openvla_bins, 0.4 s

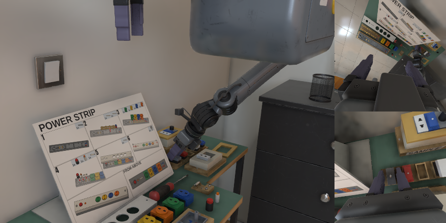R 26 154 1193, -48 68 55, 57 -23 79, 34. L -85 -183 765, 0 94 33, 20 -32 92, 94. Base. Camera 549, 4 -95 -30

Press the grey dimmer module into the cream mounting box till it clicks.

128 128 128 128 128 128 0 128 128 128 128 128 128 255 128 128 128
